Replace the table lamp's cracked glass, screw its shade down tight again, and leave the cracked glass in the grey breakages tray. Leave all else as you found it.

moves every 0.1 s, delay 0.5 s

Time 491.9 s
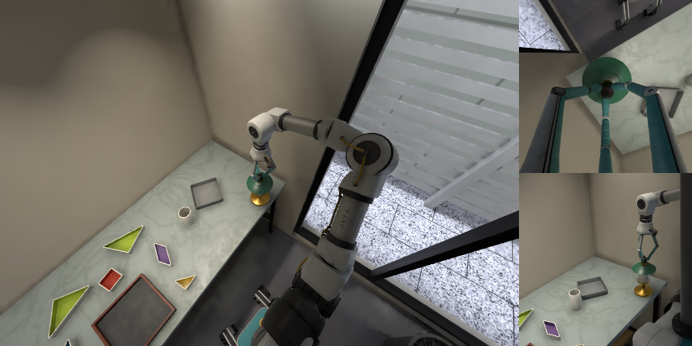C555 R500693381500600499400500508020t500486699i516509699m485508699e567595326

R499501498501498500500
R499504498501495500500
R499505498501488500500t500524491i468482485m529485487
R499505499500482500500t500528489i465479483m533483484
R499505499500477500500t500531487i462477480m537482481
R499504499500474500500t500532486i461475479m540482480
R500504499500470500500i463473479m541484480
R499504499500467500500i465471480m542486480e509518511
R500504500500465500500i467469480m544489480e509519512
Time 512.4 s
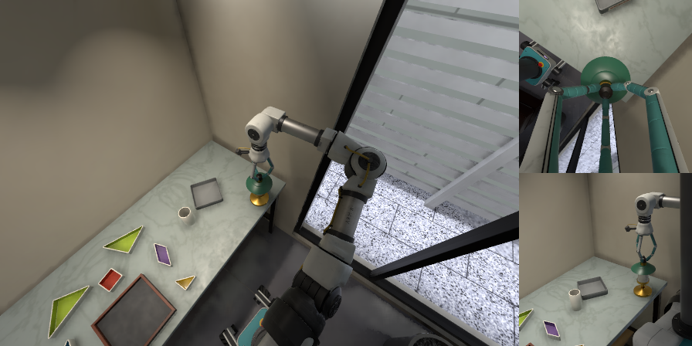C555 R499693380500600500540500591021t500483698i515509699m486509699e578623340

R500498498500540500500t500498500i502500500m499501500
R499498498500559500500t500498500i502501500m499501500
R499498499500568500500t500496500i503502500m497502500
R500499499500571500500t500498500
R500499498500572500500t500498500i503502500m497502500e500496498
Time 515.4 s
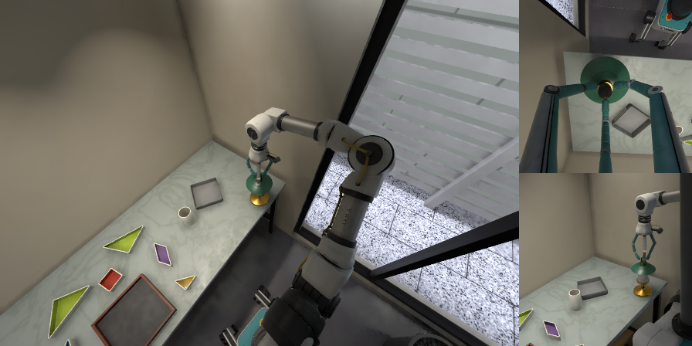C555 R499693380500600500408500462037t500475699i522512699m479513699e570600329

R500499498500496500500t500499500i496498500m499500500
R500499499500478500500t500506498i494496498m507496498
R500499499500456500500t500514496i487492495m515492495
R500499499500440500500i486492494m515492495
R500498499500432500500t500512496
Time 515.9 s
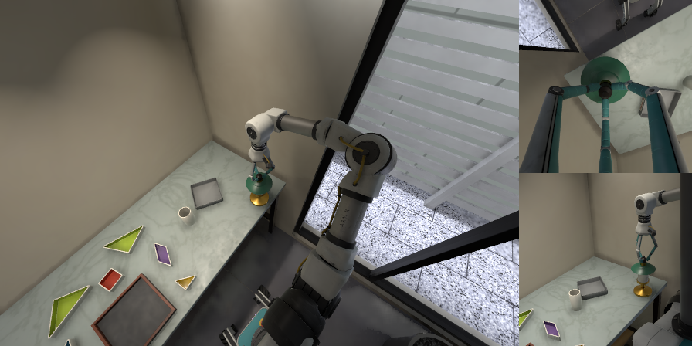C555 R499693380500600500400500506025t500482700i517510699m483510699e567596327

R499498499500429500500t500512496i486491494m515491494
R499498499501428500500t500514495i484490493m517490493
R499498498501428500500t500515494i482489492m519489492
R499498498500428500500t500516494i480489492m520489492
R499498498500427500500t500516495e509524512
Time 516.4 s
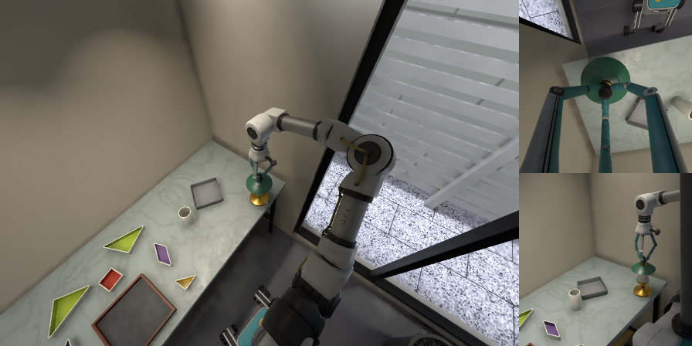C555 R499693381500600500405500469022t500483699i514509699m484509699e570599329

R499498498500427500500
R499498497500427501500
R499498497500428500500
R499498497500428500500
R499498497500428500500
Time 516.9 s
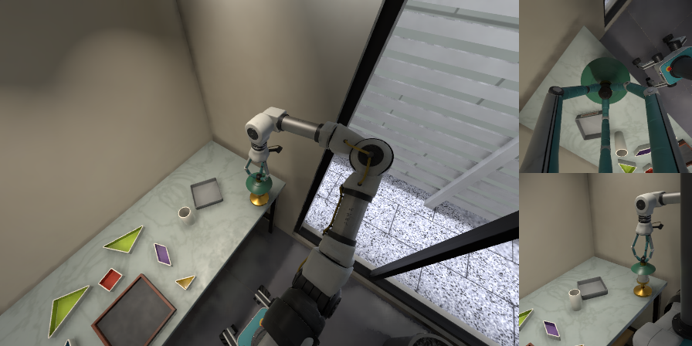C555 R499693381500600500472500404021t500484698i514508699m485509699e574607333

R499498497500427500500
R500498497500427500500
R500498497500427500500e504517507
R500498497500427500500
R500498497500428500500
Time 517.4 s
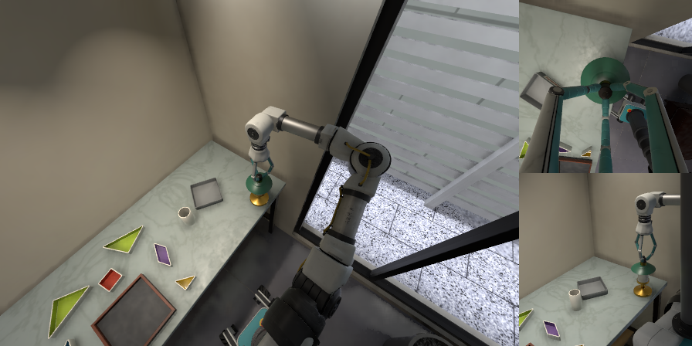C555 R499693380500600500566500425021t500484699i514508699m485509699e576614336

R500498497500428500500
R500498497500428500500i480490492m520488492
R501498497500427500500
R501498497500427500500
R501498497500431500500e502513505
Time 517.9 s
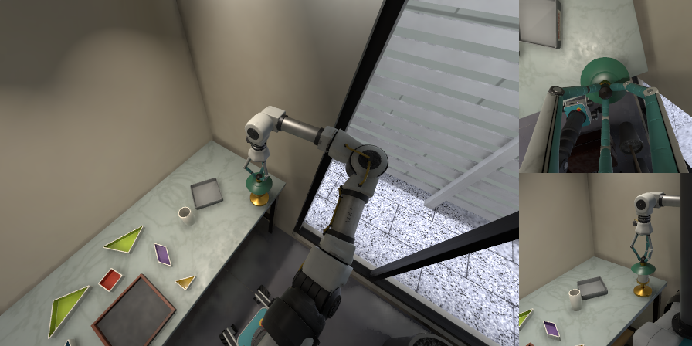C555 R499693380500600500599500515021t500484699i514508699m485509699e578620338

R501498498500450500500
R501498498500471500500
hold
hold
hold
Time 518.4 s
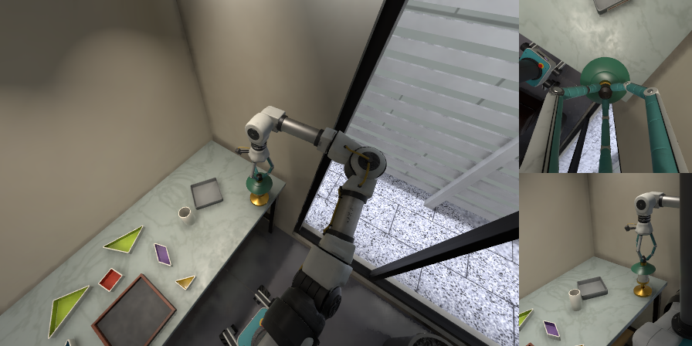C555 R499693380500600500542500591021t500484699i514509699m485509699e579623340

hold
R501498498500478500500
R501498498500460500500
R501498498500461500500
R501498498500475500500
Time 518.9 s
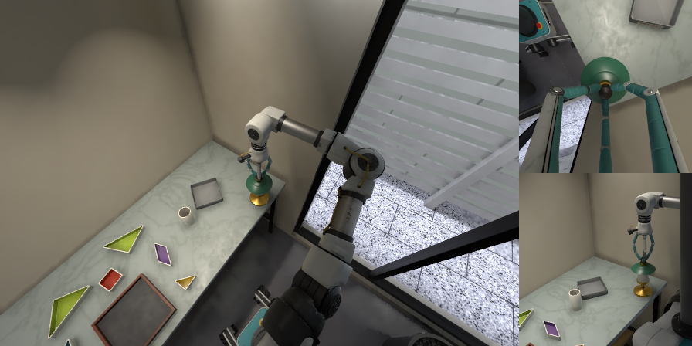C555 R499693380500600500498500600021t500484699i514509699m485509699e579625341

hold
hold
hold
hold
Rt500511496i485492494m516491494
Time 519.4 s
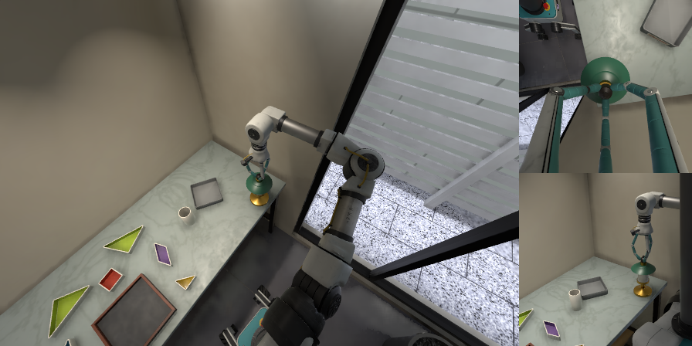C555 R499693380500600500469500595021t500484699i514509699m485509699e579626341

R501498499500505500500t500504499i495497498m505497498
R501498499500524500500t500499500i501500500m499500500
R500498499500545500500t500499500i501501500m499500500
R500498499500561500500t500498500i500501500m498500500e498496499
R500498498500568500500t500498500i500502500m498500500
R500498498500571500500t500494500i504502500m495502500
